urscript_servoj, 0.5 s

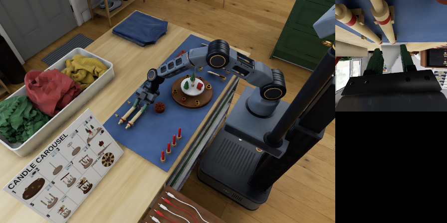R joints -23 56 73 63 43 63, 598 351 84, 11 70 -71, -99 0 -15, 40. Torso joints 474. Base. Camera 66 910 1083, 32 -50 -81, -84 -54 0
servoj([-0.4007, 0.9797, 1.2809, 1.1000, 0.7441, 1.1079])
rq_move(147)
set_torso([0.474])
set_base([0.000, 0.000, 0.0000])

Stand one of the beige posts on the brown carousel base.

servoj([-0.4454, 1.0924, 1.1586, 1.1007, 0.7177, 1.1448])
rq_move(166)
